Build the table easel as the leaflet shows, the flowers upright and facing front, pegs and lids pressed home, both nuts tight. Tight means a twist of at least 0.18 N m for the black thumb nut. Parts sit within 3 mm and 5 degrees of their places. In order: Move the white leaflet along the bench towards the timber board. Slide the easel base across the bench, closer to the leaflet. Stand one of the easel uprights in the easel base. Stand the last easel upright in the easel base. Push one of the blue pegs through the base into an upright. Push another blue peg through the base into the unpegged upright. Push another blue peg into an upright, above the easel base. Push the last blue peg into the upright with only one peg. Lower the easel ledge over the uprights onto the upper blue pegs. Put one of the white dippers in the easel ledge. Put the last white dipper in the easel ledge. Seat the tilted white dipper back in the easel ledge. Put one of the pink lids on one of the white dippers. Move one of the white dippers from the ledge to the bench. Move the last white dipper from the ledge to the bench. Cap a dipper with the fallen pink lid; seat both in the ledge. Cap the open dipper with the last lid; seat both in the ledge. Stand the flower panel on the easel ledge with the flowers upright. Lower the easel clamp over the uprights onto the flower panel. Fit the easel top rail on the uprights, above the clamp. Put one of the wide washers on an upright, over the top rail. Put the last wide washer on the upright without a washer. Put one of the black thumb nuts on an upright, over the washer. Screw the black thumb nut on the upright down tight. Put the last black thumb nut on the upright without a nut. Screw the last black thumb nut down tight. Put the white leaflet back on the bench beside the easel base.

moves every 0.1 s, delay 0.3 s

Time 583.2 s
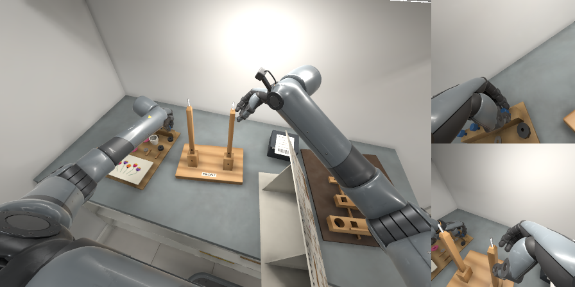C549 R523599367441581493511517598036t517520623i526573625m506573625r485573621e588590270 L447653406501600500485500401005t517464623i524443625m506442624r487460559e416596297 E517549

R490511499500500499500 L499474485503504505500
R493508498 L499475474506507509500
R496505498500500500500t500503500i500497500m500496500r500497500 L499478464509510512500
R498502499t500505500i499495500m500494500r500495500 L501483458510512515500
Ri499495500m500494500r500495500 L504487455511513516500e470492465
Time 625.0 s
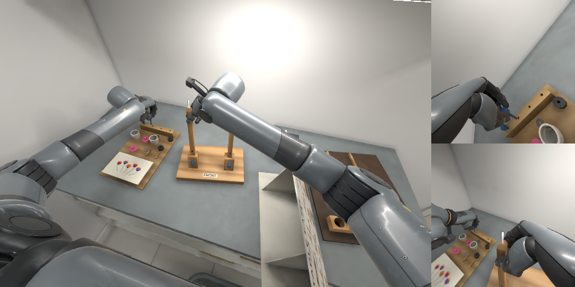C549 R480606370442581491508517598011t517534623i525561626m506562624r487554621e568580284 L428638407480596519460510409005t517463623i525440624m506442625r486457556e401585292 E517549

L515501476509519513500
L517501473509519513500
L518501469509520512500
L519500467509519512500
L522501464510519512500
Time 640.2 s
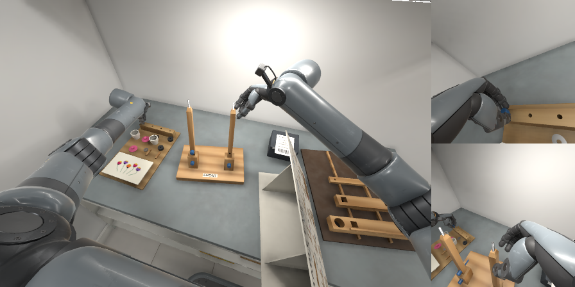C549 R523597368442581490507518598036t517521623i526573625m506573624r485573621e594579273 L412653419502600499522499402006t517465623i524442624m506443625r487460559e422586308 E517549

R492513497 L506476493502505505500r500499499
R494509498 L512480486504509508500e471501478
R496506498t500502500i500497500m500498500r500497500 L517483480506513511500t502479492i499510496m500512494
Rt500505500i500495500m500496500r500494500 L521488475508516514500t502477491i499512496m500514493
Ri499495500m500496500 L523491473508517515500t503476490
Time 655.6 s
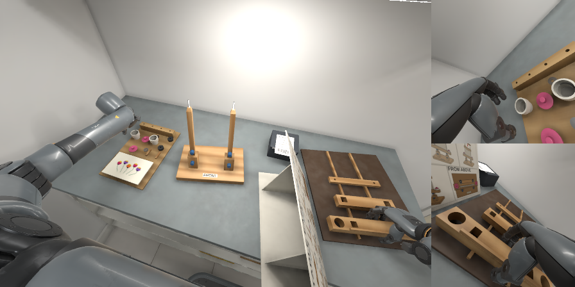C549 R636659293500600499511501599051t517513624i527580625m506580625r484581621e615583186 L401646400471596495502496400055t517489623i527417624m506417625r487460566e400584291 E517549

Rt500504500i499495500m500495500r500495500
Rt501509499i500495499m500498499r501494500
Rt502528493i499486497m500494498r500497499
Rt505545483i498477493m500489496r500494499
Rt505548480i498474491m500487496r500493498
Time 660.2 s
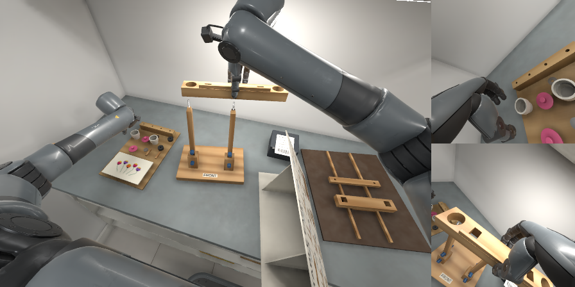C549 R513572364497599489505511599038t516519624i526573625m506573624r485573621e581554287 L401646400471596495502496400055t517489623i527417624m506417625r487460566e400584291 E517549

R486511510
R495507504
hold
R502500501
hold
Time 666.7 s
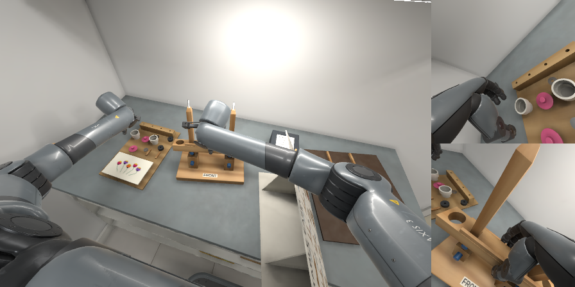C549 R498636363497598482506519598044t517517624i526576625m506576625r485576621e565579285 L401646400471596495502496400055t517489623i527417624m506417625r487460566e400584291 E517549

Rt500501500i500497500m500498500r500498500
hold
hold
hold
R500497500 L502502501
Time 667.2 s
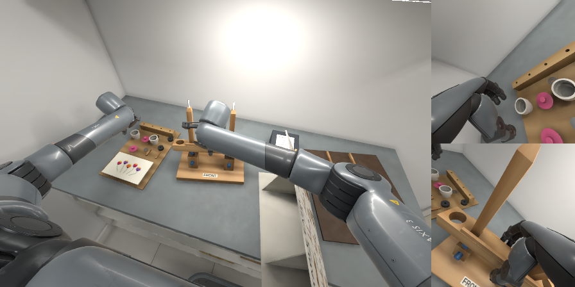C549 R498636363497598482506519598059t517510623i527585625m506584625r484584621e565579285 L401646400471596495502496400055t517489623i527417624m506417625r487460566e400584291 E517549

R500494501 L504506502
R500488502 L506511503
R499480504 L508515504
R496468506502499499500 L508518505501500501500
R494458506503497498500e498480508 L507519504
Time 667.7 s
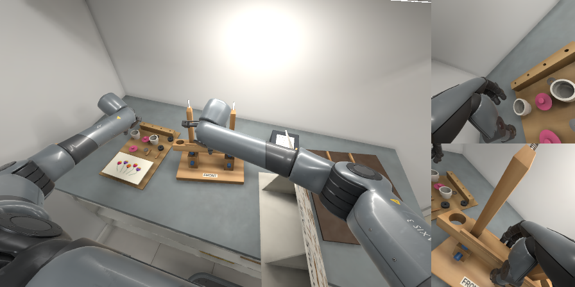C549 R498634363497598482506519598056t517510623i527583624m506583624r484583621e565578285 L402648401471596495502496400055t517489623i527417624m506417625r487460566e401584291 E517549

R493448506504496497500e499473509 L505517502
R494444506504495497500 L502513500
R499442503505495498500 L500509500
R508443498505494498500 L500504500
R520448493504494498500
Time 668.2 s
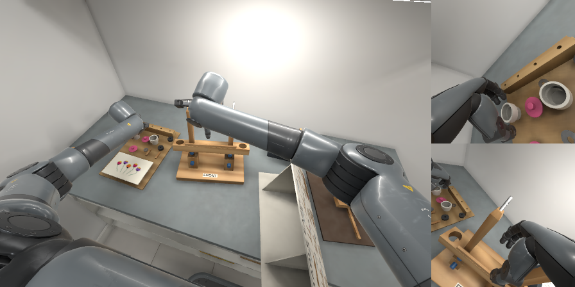C549 R496612367501599487502513599056t517510623i527582624m506583624r484583621e564569288 L405658403470595496503496400055t517489623i527417624m506417625r487460566e406589294 E517549

R530454488503494499500e533484496 L501500499
R540463483503494501500
R547472480502494501500
R552481477500494502500
R554488476499495502500
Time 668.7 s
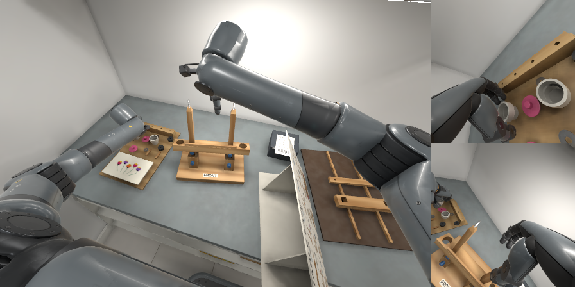C549 R505584364504600496491505600056t517510623i527582624m506583624r484583621e574558289 L405660403470595496503496400055t517489623i527417624m506417625r487460566e408590294 E517549

R556495476499495503500
R556500477499495503500e546508462
R557506478499496503500
R557512480499496503500
R554519482500496504500
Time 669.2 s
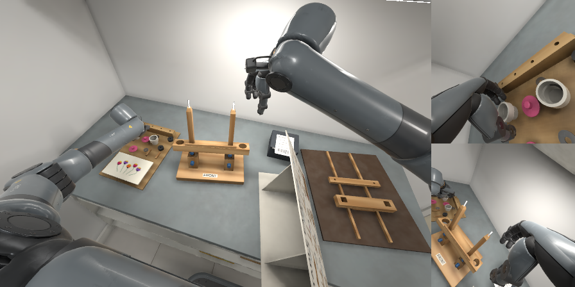C549 R534576351500600498481502598056t517510623i527582624m506583624r484583621e600561276 L405660403470595496502496400055t517489623i527417624m506417625r487460566e408590294 E517549

R551525484501497504500
R548533485503499502500
R543540486505500501500
R537545487506501501500 L500500500
R533548488507503500500
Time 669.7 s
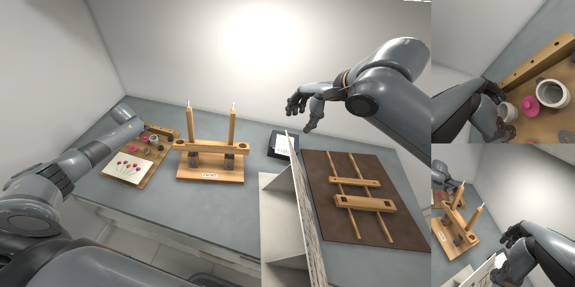C549 R563585341494600499474499597056t517510623i527582624m506583624r484583621e620567250 L405659403470595496502496400055t517489623i527417624m506417625r487460566e407590294 E517549

R527545489508503499500
R522540490507503498500
R515529493505503499500
R508518496503502499500
R503508498
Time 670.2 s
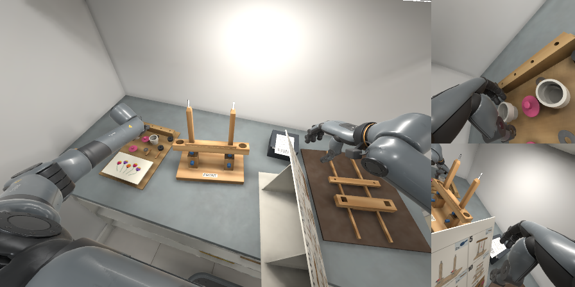C549 R581609335495599513477486596056t517510623i527582624m506583624r484583621e625575224 L405659403470595496502496400055t517489623i527417624m506417625r487460566e407590294 E517549

hold
R500500500500500500500
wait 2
L500500501
L499500501t500496500i500503500m500503500
Lt500494500i499505500m500505500
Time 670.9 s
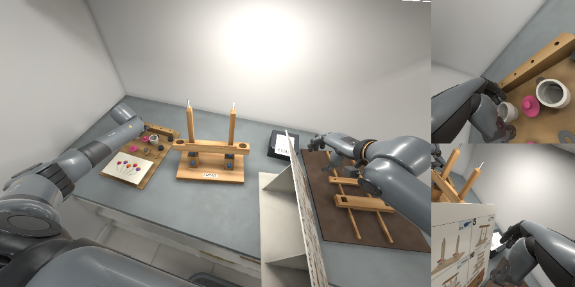C549 R585616333496599517479483596056t517510623i527582624m506583624r484583621e624578218 L405659403470595496502497400055t517489623i527417624m506417625r487460566e407590294 E517549

Li499505500m500505500
Lt500496500i500505500m500505500
Lt500496500i500505500m500505500
Li500504500m500505500
Lt500497500i500504500m500505500
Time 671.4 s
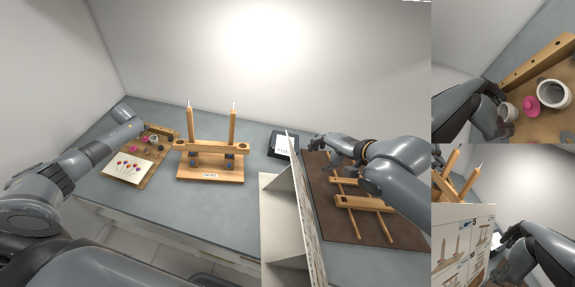C549 R585616333496599517479483596056t517510623i527582624m506583624r484583621e624578218 L405660403470595496502496400045t517484623i526422624m506422625r487460566e408590294 E517549

Lt500497500i500504500m500505500
Lt500497500i500504500m500505500
Lt500501500i500499500m500505500
Lt500498500i500501500m500501500
Lt500493499i500502500m500501499r500500498
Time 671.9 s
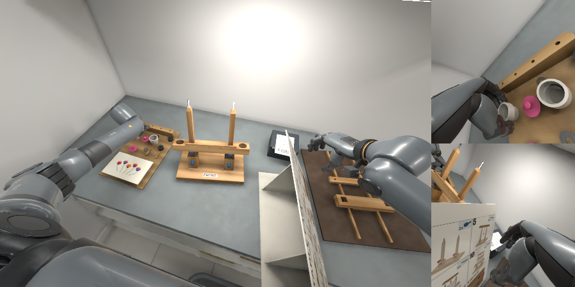C549 R585616333496599517479483596056t517510623i527582624m506583624r484583621e624578218 L405659403470595496502496400035t517480623i526428624m506429625r487460566e408590294 E517549

Lt500489498i500504499m500502498r500500497
Lt500493499i500502500
Lt501493499i500504499m500505499r500500497
Lr500500497
Lt501493499i500505499
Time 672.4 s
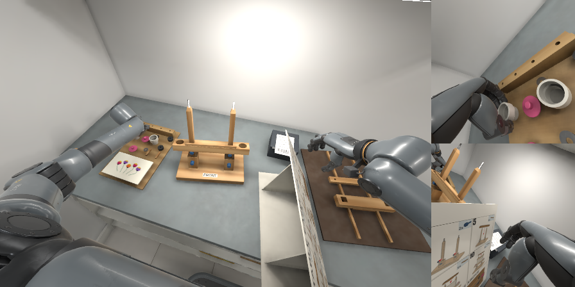C549 R585616333496599517479483596056t517510623i527582624m506583624r484583621e624578218 L405659403470595496502497400033t517479623i526428624m506430624r487460564e408590294 E517549

Lt501492499r500500497
hold
L500499500r500499497
L500498500t501491499
L500495500r500499498
L502489500500500499500r500499499e494493499
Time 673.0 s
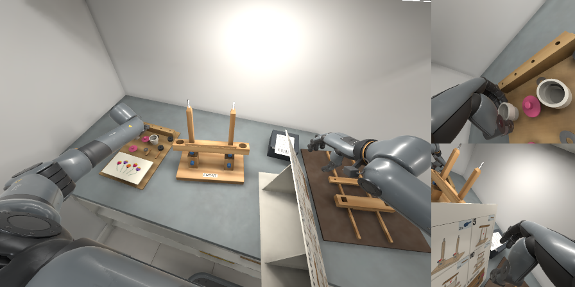C549 R585616333496599517479483596056t517510623i527582624m506583624r484583621e624578218 L405659403470595496502496400033t517479623i526429624m506431625r487460560e408590294 E517549

L504481498500501498500r500499499
L510472495500503495500
L517466492501505492500t500490498m500505498r500499499
L525461490501507489500i500505499
L531458487500509486500
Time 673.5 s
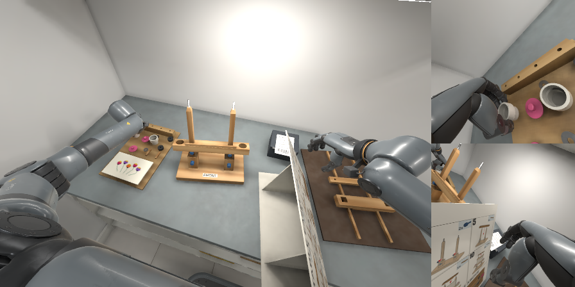C549 R585616333496599517479483596056t517510623i527582624m506583624r484583621e624578218 L406655403471596496502497400033t517479624i526429624m506431625r487458557e405588294 E517549

L534456487499509486500t501490498
L536456488499509487500
L537457490498508489500
L540458492498506491500e497486505
L543462495497505494500
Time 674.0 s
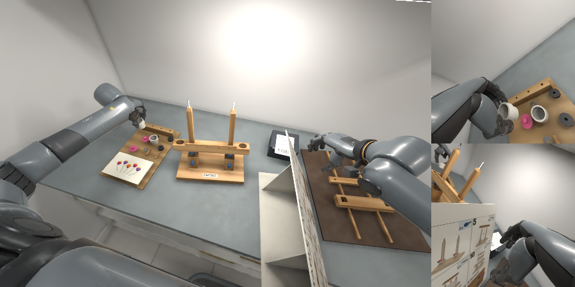C549 R585616333496599517479483596056t517510623i527582624m506583624r484583621e624578218 L421634397492600500488499401033t517479623i526429624m506431624r486457556e395580287 E517549

L546465498496504497500
L551471500495502499500
L553476501495501502500
L555480503496500504500
L557484503496499505500
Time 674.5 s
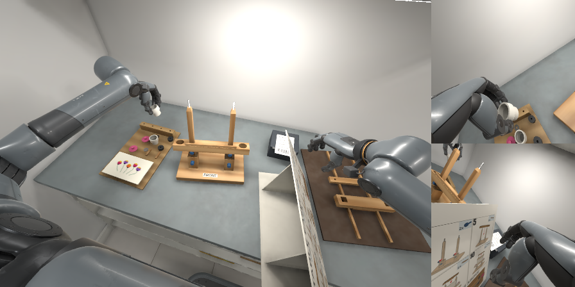C549 R585616333496599517479483596056t517510623i527582624m506583624r484583621e624578218 L444612393505600495476497403033t517479623i526429624m506431624r486457556e395574292 E517549

L558488502496499505500
L558492502496499506500
L559495501497499507500
L560497500497499507500
L559499498497499506500
